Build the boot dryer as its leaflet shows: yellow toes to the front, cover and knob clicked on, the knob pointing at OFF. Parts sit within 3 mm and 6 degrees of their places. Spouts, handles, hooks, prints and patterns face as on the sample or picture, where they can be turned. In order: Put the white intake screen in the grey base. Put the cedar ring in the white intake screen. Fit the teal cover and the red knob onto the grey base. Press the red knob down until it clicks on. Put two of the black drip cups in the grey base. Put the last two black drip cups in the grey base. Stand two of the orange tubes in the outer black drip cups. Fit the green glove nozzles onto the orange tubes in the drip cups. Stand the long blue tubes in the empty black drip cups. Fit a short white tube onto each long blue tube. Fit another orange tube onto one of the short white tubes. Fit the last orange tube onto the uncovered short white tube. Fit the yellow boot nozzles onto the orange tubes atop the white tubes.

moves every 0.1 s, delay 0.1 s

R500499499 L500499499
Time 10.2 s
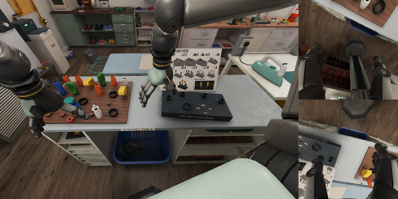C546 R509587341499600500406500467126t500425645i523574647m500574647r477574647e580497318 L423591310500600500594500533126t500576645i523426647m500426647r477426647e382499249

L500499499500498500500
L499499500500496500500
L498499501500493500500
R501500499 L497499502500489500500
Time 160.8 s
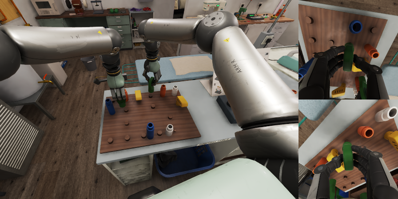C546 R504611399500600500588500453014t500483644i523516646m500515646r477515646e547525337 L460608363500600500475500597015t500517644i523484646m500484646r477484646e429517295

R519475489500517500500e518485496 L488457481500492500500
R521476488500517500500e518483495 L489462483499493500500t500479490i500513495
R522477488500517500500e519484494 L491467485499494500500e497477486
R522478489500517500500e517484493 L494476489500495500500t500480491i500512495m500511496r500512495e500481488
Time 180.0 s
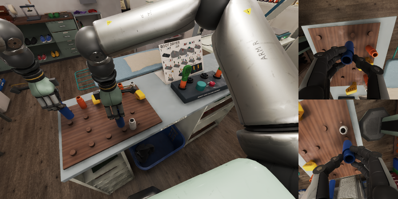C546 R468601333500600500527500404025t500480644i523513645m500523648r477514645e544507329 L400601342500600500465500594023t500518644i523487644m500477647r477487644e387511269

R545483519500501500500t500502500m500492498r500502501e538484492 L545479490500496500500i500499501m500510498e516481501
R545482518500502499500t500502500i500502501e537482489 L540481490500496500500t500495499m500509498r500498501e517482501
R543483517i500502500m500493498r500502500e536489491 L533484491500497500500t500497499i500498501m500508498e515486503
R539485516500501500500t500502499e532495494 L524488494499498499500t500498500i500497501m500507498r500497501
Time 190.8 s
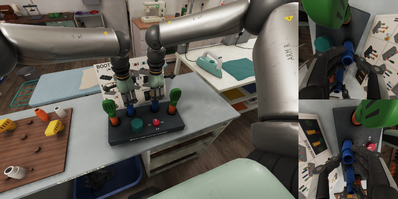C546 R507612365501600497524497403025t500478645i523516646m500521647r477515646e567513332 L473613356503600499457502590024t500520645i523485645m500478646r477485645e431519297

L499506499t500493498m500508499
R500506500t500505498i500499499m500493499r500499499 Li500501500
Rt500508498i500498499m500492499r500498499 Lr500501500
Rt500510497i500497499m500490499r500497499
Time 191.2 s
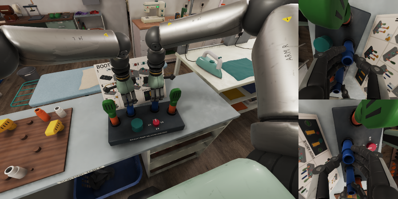C546 R507612365501600497524497403025t500479645i523515646m500522646r477515646e567513333 L473613357503600499457502590024t500520645i523486645m500478646r477486645e431520297

Rt500512496i500496499m500489498r500496499
hold
Rt500510497i500498500 Lt500494498r500499500
Rt500507498i500499500m500491499r500500499 Lt500495499m500506500
R500503499t500503499i500501500m500497500r500501500 L499503499t500498500m500502500r500499500
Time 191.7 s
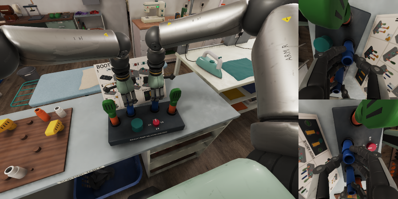C546 R507612366501600497524497403024t500480644i523512645m500522646r477511645e567513333 L473613357503600499457503590024t500520644i523486645m500478646r477486645e431520297

R500500499t500499500m500500501 L499501499t500501500m500500501r500501500
R500500499m500501500r500502501 L499501499i500499500m500499500r500499500
Rt500499500i500501500m500501500 Lt500501500i500498500
Rt500499500i500502500m500501500r500502500 L499500498t500502500m500499500r500498500
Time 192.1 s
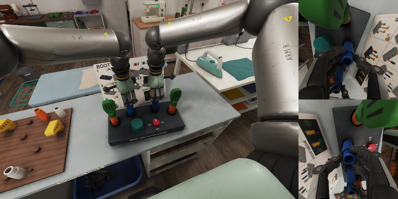C546 R507612365501600497524497403027t500479645i523513645m500524646r477513645e568513332 L473613356503600498457503590026t500521645i523485645m500476646r477485645e431519296

Rt500497500i500503500m500503500r500504500 Lt500504500i500496500m500498500r500497500
R500497499t500492500i500509501m500507500r500509501 L499496498t500508500i500491500m500493500r500491500
R500492499t500487500i500514501m500512500r500514501 L500492499t500511500i500487501m500488500r500487501
R499484498i500514501m500509500r500513501 L500483498i500488501m500490500r500488501
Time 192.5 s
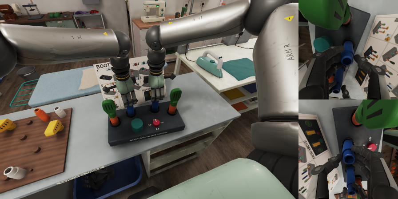C546 R507611365501600497524497403039t500472645i523521646m500530646r477521646e568512331 L473612356503600499457502590039t500527645i523477646m500470646r477478646e431518295

R499477498t500495500m500504500r500509501 L500475497m500496500r500492501
R500471500501499500500m500499500r500505500 L500468495t500502500m500501500
R500467503501498500500m500497500 L501464491m500503500r500498500
R502472509500497500500 L504468482500500501500m500503500
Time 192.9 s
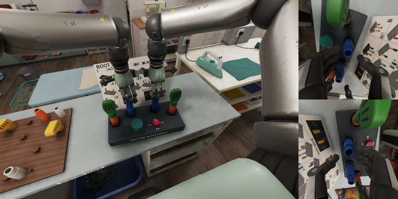C546 R507599366501600498525498403048t500467645i523530646m500533646r477530646e569507328 L473599355503600499457502590047t500532645i523470646m500467646r477470647e431511292

R503481517500497500500m500498500r500501500 L506475473501501501500e496476485
R506495526501497500500i500501500 L509486463501501501500e490476483
R508507533501497500500 L511494455e486484486
R509513534501497500500 L511499455500500501500i500499500
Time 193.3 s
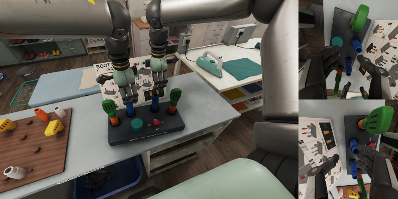C546 R510596377500600499530499405046t500467645i523530646m500531646r477531646e565507329 L477592340501600500458500591046t500532645i523470646m500469646r477470646e426502286

R508514531501497500500 L510500460
R506510523 L508500469
R504507515501499500500 L505500479
R502503507 L502500488
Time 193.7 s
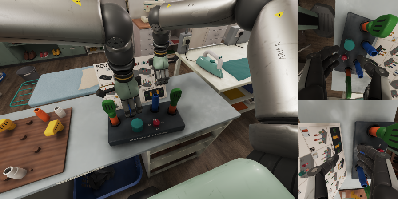C546 R513601388500600499533499406046t500467645i523531646m500531646r477531646e561511332 L481592327500600500458500591046t500532645i523469646m500469646r477470646e422500283

L500500494500501500500
hold
L499499499500500500500
hold
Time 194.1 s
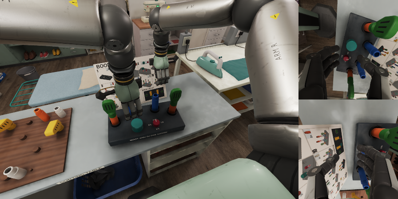C546 R513601388500600499533499406046t500467645i523531646m500531646r477531646e561511332 L481592326500600500458500591046t500532645i523469646m500469646r477470646e422500283

B501506506
B503516517
B505528531
B506540544
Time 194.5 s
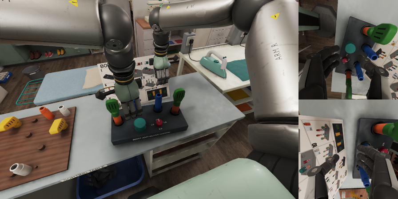C546 R511601388499600499533500406046t500467645i523531646m500531646r477531646e557511331 L480592326499600500458500591046t500532645i523469646m500469646r477470646e418500282

B507550554
B508557561
B508561566
B508564570
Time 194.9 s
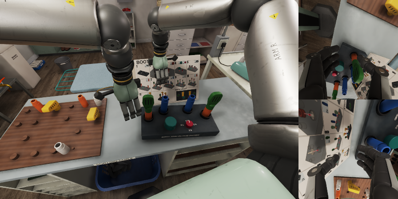C546 R512601388500600499533499406046t500467645i523531646m500531646r477531646e561511331 L481592326500600500458500591046t500532645i523469646m500469646r477470646e421500282

B508563570
B507561567
B507555560
B506548553
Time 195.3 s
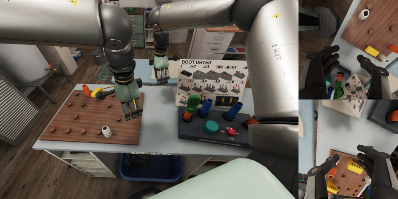C546 R513601388501600499533499406046t500467645i523531646m500531646r477531646e562511331 L482592326500600500458500591046t500532645i523469646m500469646r477470646e423500283

B506538542
B504526529
B502513516
hold
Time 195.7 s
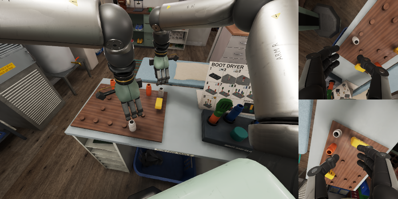C546 R514601388501600500533499406046t500467645i523531646m500531646r477531646e563511332 L482592326501600500458500591046t500532645i523469646m500469646r477470646e424500284

hold
hold
hold
hold
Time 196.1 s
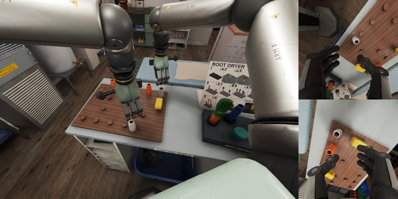C546 R512601388500600499533500406046t500467645i523531646m500531646r477531646e560511332 L481592326500600500458500591046t500532645i523469646m500469646r477470646e421500283

hold
hold
hold
hold
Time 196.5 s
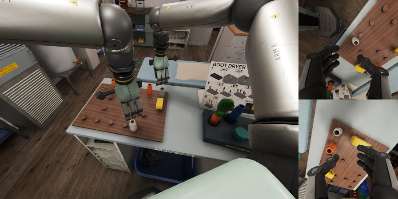C546 R513601388500600500533500406046t500467645i523531646m500531646r477531646e561511332 L481592326500600500458500591046t500532645i523469646m500469646r477470646e422500283

hold
R501503503 L498504501
R503508508 L497510503
R507516515 L496518507
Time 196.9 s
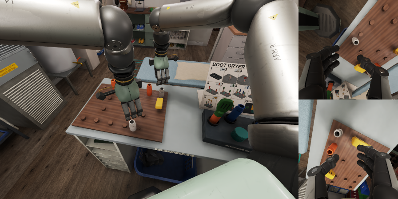C546 R514603390500600499533499406046t500467645i523531646m500531646r477531646e560512333 L481594327500600500458500591046t500532645i523469646m500469646r477470646e422501284

R511521521e492524511 L495524510
R513524523e491527512 L494532513
R512523522e489527511 L494535514
R509517517e489524509 L494533513
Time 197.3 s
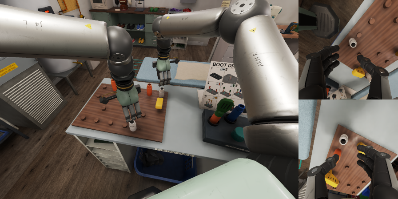C546 R519613400500600499533499406046t500467645i523531646m500531646r477531646e557522337 L479608333500600500458500591046t500532645i523469646m500469646r477470646e422509289

R505510510 L494527510
R502504504501499500500 L495519506
L497512504
hold
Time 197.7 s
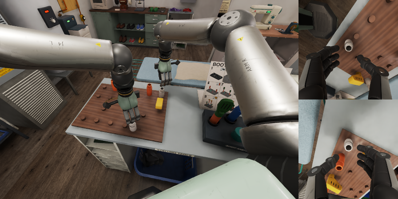C546 R520616403500600499534500406046t500467645i523531646m500531646r477531646e555526338 L477617337500600500458500591046t500532645i523469646m500469646r477470646e423515292

L500501499
hold
R499499498
R499500498 L499501499
